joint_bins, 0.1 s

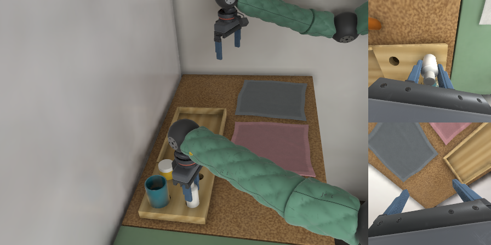R joints 52 -1 -46 79 37 -116 51, 830 115 244, 0 0 -100, 0 100 0, 110. L joints -3 62 -4 98 62 -87 22, 599 648 77, 0 0 -100, -23 97 0, 37. Torso joints 825. Base. Camera 81 1180 875, 56 -58 -59, -76 -64 -10

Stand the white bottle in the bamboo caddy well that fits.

128 128 128 128 128 128 128 255 128 128 127 128 128 128 127 122 128 128 128 128
